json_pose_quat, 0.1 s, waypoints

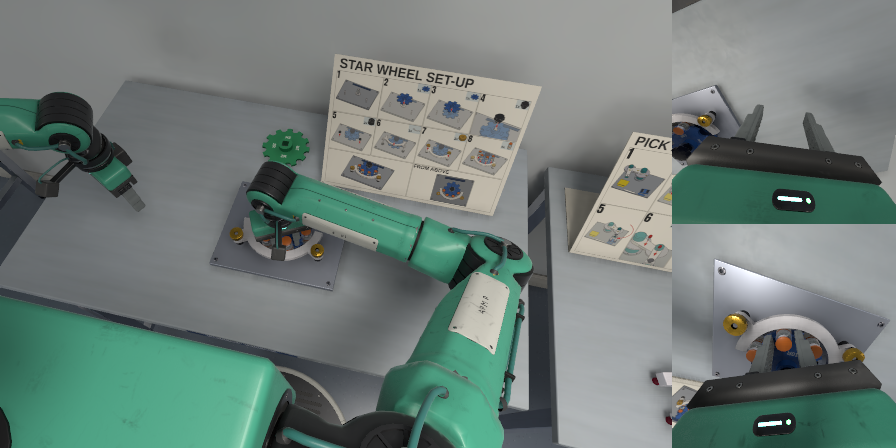R 457 -21 54, 0 0 -100, -46 89 -1, 30. L 447 297 147, 0 0 -100, 46 89 0, 60. Base. Camera 116 -201 825, 46 10 -88, 22 -98 1
{"right": {"position": [0.457, -0.021, 0.054], "rotation": [0.001, -0.239, 0.971, -0.002], "gripper": 0.030}, "left": {"position": [0.447, 0.297, 0.147], "rotation": [0.001, 0.235, 0.972, 0.001], "gripper": 0.060}, "base": [0.000, 0.000, 0.000]}

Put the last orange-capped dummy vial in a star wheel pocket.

{"right": {"position": [0.457, -0.022, 0.068], "gripper": 0.031}, "left": {"position": [0.447, 0.298, 0.147], "rotation": [0.001, 0.237, 0.972, 0.003], "gripper": 0.059}}
